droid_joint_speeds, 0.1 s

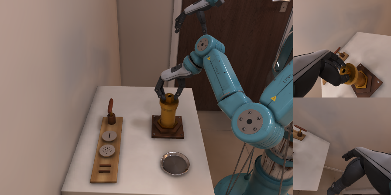R joints 76 27 -75 115 41 -97 79, 468 -67 290, 0 0 -100, 100 0 0, 96, tips 15 -13 123, 21 106 124, 4 106 125. L joints 26 33 -42 120 7 -95 63, 442 201 151, 1 1 -100, -96 -30 -1, 24, tips 15 -29 124, 23 -69 125, 6 -67 125. Torso joints 408. Base. Camera 208 888 657, 35 -74 -58, -90 -44 1

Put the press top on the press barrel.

[0.00, 0.00, 0.00, 0.00, 0.00, 0.00, 0.00, 0.00, 0.000, 0.000, 0.000, 0.000, 0.000, 0.000, 0.000, 0.000, 0.000, -0.03, -0.02, -0.03, -0.04, -0.05, 0.05, 0.02, 0.91, 0.000, 0.000, 0.000, 0.000, 0.000, 0.000, 0.000, 0.000, 0.000, 0.000, 0.000, 0.000, 0.00]
